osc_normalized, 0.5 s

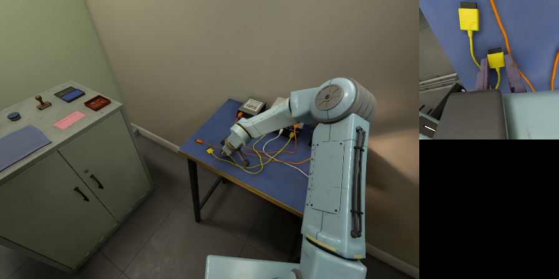R 582 177 19, 21 33 -92, 84 -54 0, 24. Base. Camera 21 192 679, 70 6 -71, 9 -100 0

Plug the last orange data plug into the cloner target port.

[0.002, -0.001, -0.002, 0.000, 0.000, 0.000, -0.09, 0.000, 0.000, 0.000]
